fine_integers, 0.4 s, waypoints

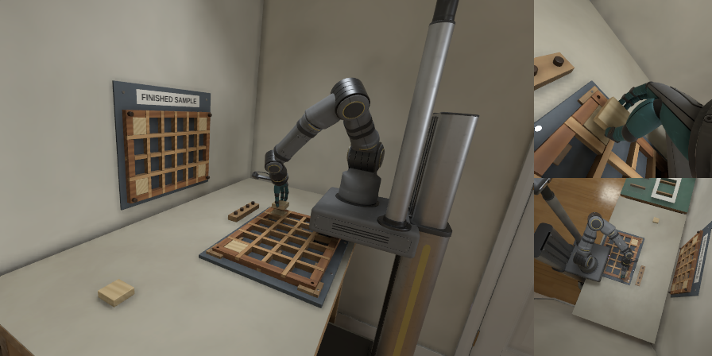R 336 27 873, -5 -5 -100, -1 -100 5, 44, tips 13 11 104, 20 67 105, 6 67 105. Base. Camera 0 943 1236, 39 -88 -27, -90 -43 9
33616,2690,87261,30911,-218,-694,4385,1321,1061,10418,1970,6712,10503,575,6700,10488,0,0,0

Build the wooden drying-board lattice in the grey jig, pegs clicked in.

32099,3634,87244,30895,-307,-799,2960,1413,2787,10130,1901,5956,10440,551,5772,10288,79,-47,1
